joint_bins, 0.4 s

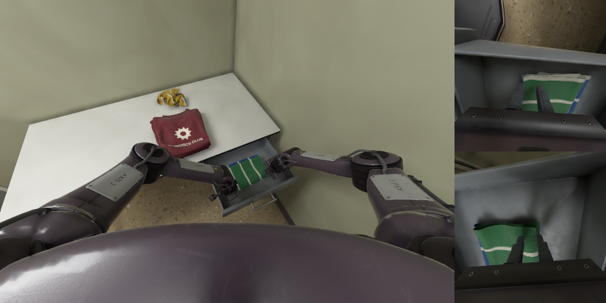R joints 56 33 -110 59 -29 -7 2, 508 -242 729, 20 10 -97, -88 -42 -23, 24. L joints 58 2 -124 66 -37 -28 90, 398 -11 729, 23 -4 -97, 87 45 19, 24. Torso joints 869. Base. Head 0 57. Camera 126 -2 1566, 54 0 -84, 0 -100 0

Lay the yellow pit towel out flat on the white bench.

129 137 128 142 128 123 129 56 129 129 130 136 124 123 132 55 128 128 128 128 128 128
